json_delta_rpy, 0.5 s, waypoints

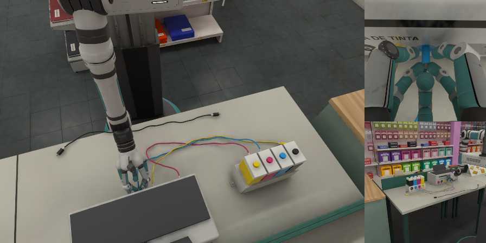R 663 -32 60, 73 10 -68, -46 -66 -59, 24, tips 0 -28 146, 27 -8 146, 7 8 146, 12 -17 93, -9 -2 147. Camera 920 45 897, -51 13 -85, 19 98 4

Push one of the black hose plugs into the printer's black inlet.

{"arm": {"position": {"x": -3.2, "y": -0.1, "z": -0.7}, "rotation": {"roll": 0.0, "pitch": 0.3, "yaw": 0.0}, "grip": 0.19, "thumb": {"thumb_x": 0.0, "thumb_y": -0.1, "thumb_z": 0.0}, "index": {"index_x": 0.0, "index_y": -1.0, "index_z": 0.0}, "middle": {"middle_x": 4.4, "middle_y": 6.8, "middle_z": 0.7}, "ring": {"ring_x": 0.5, "ring_y": -0.1, "ring_z": -0.2}, "little": {"little_x": -8.5, "little_y": -3.6, "little_z": 0.6}}}
